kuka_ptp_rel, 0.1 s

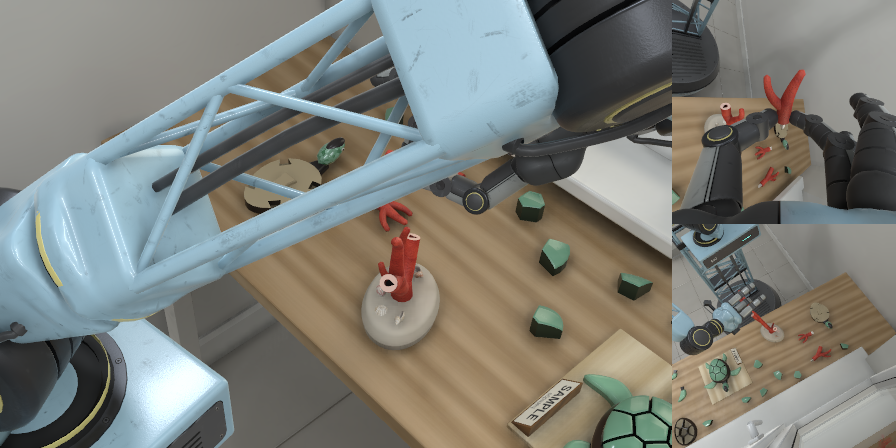R joints 66 48 52 110 9 77 -101, 516 -76 328, -34 78 -53, 27 62 74, 13, tips 0 -20 175, 30 94 176, 0 16 177, -30 95 176. Torso joints 559. Base. Camera -104 -457 945, 55 45 -71, 64 -77 1

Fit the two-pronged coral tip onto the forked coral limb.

PTP_REL {A1 0.77, A2 1.15, A3 -1.21, A4 0.86, A5 1.11, A6 0.06, A7 0.98}
GRIP(0.4)
SET_thumb({thumb_x 0.0, thumb_y -5.0, thumb_z 3.0})
SET_index({index_x 0.0, index_y -2.0, index_z 0.5})
SET_middle({middle_x 0.0, middle_y 7.5, middle_z 5.5})
SET_ring({ring_x 0.0, ring_y -2.0, ring_z 0.5})
